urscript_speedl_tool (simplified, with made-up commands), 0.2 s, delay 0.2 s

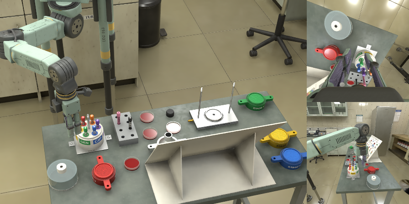R -251 1168 1154, 1 100 1, -54 0 84, 37. Camera 1317, 2 67 74, 100 -2 0

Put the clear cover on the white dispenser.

speedl(in_tool([0.137, -0.132, 0.068, 0.00, 0.00, 0.00]), a=5)
rq_move(152)
